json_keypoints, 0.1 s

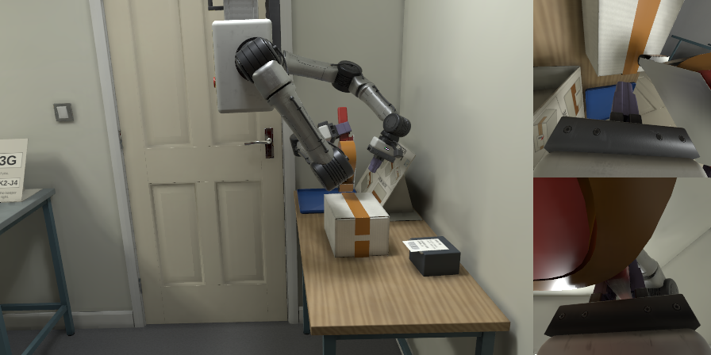R 357 56 380, 96 9 25, 4 89 -46, 22. L 445 5 240, -47 2 -88, -88 3 47, 0. Base. Camera -1 -1539 680, 4 96 -28, 100 -5 -4
{"right": {"points": [241.9, 45.3, 349.3, 356.7, 37.6, 389.4, 358.3, 74.7, 370.1]}, "left": {"points": [500.9, 3.0, 346.3, 436.2, 5.4, 244.8, 453.9, 4.8, 235.5]}, "base": [0.0, 0.0, 0.000]}

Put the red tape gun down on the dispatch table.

{"right": {"points": [238.1, -14.8, 355.2, 353.0, -16.3, 391.3, 353.8, 2.3, 383.9]}, "left": {"points": [501.3, 2.7, 345.8, 436.5, 5.1, 244.4, 454.1, 4.5, 235.0]}}
